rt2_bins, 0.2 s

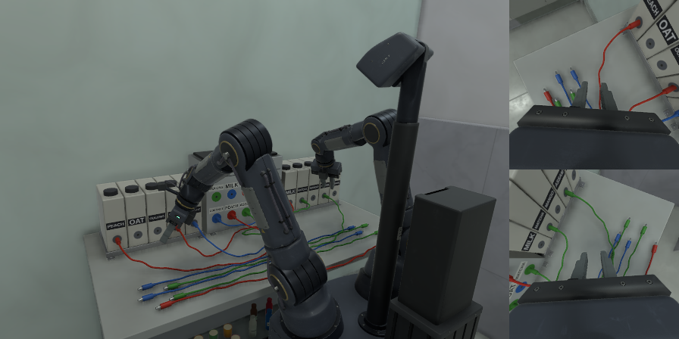R 464 -274 209, 24 -44 -87, -88 -47 0, 24. L 459 405 145, 26 43 -86, 85 -52 0, 24. Base. Camera -468 657 632, 82 -50 -27, -52 -86 3

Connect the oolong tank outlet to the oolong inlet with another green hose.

0 113 96 128 129 128 99 199 113 117 128 128 128 155 200 128 128 128
